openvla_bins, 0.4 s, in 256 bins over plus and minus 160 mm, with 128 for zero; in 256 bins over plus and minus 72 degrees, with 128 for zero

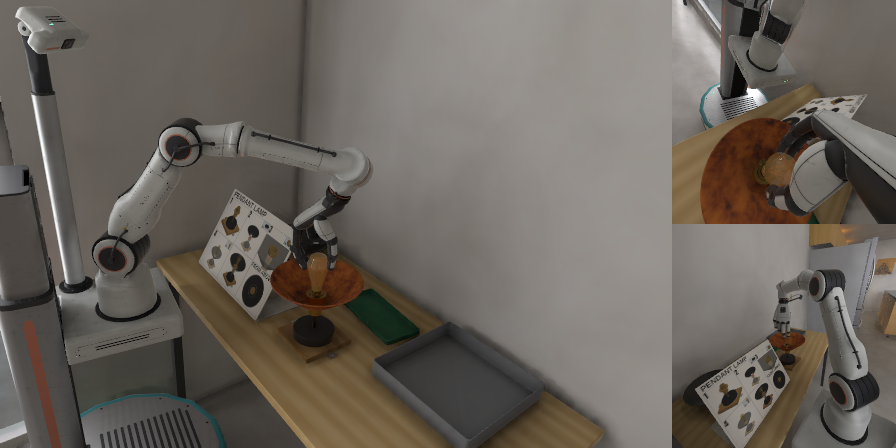R -51 105 1315, 13 94 31, -86 -5 51, 56, tips 21 26 177, 34 102 178, 9 103 178, -14 57 93, -30 56 84. Camera 905, 8 -91 -42

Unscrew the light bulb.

128 128 128 129 112 121 73 128 136 125 128 123 127 127 123 126 127 128 124 129 128 124
